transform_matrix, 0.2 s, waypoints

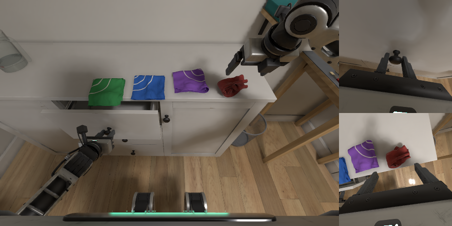R 476 -242 936, 43 -1 -91, -2 -100 0, 100. L 403 274 660, 82 -2 -57, -2 -100 0, 34. Base. Head 0 54. Camera 113 0 1216, 58 0 -81, 0 -100 0
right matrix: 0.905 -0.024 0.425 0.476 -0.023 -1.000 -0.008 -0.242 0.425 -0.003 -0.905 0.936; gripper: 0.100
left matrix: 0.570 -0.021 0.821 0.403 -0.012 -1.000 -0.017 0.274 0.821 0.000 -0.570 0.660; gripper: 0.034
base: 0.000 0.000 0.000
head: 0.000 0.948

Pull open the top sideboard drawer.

right matrix: 0.905 -0.024 0.425 0.475 -0.023 -1.000 -0.008 -0.242 0.425 -0.003 -0.905 0.936
left matrix: 0.573 -0.022 0.819 0.374 -0.013 -1.000 -0.017 0.275 0.820 -0.001 -0.573 0.660; gripper: 0.024
